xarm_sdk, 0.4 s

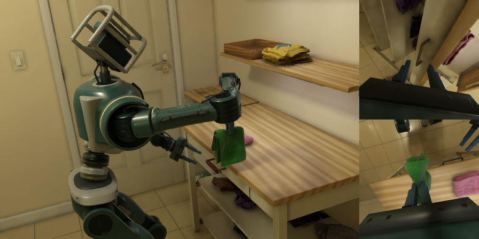R 475 -89 960, -1 4 -100, 0 100 4, 10. L 420 175 743, 75 -45 -48, 53 -1 85, 44. Base. Camera -151 -1356 1524, 30 89 -33, 93 -34 -9
right.set_servo_cartesian([474.5, -89.3, 960.1, 177.7, -0.4, -179.9])
right.set_gripper_position(75)
left.set_servo_cartesian([420.3, 175.0, 743.3, 119.7, 13.2, 66.7])
left.set_gripper_position(340)
base.move(0.0, 0.0, 0.0)

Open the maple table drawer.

right.set_gripper_position(41)
left.set_servo_cartesian([432.5, 159.9, 729.9, 115.1, 12.7, 64.2])
base.move(0.1, 0.0, 0.0)
